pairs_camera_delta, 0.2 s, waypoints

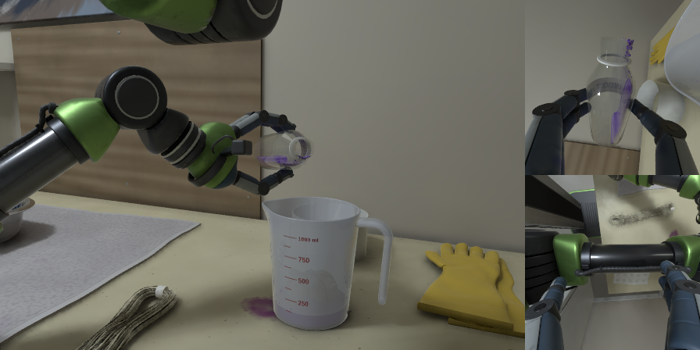R -138 -214 133, -1 98 19, 38 -17 91, 126, tips 0 -75 146, 12 74 147, -12 74 147. L 29 -33 621, 83 -6 56, 5 100 4, 50, tips 0 30 148, 12 -36 149, -12 -38 149. Camera 286, 1 -98 -19

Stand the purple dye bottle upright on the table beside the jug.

R: position x=+0 y=+0 z=+0 rotation rx=+0.0 ry=+0.0 rz=-0.1 | L: position x=-2 y=+14 z=+10 rotation rx=-11.8 ry=+0.6 rz=-3.7 grip=-15 thumb thumb_x=+0 thumb_y=-18 thumb_z=-4 index index_x=+0 index_y=+15 index_z=-2 middle middle_x=+0 middle_y=+15 middle_z=-2
